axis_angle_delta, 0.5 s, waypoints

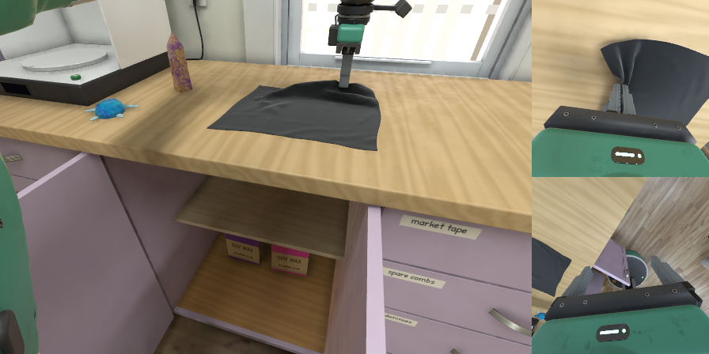R 642 -16 1156, 0 0 -100, 0 -100 0, 110. L 672 456 929, 3 2 -100, -71 -70 -4, 2. Camera 219 -20 1133, 36 71 -61, 88 -47 -2

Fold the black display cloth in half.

right position: 0.0 0.0 0.0; rotation: 0.82 -0.57 -0.06 0.1
left position: -4.4 -4.3 6.0; rotation: 0.75 -0.66 0.01 5.3; gripper: 0.1
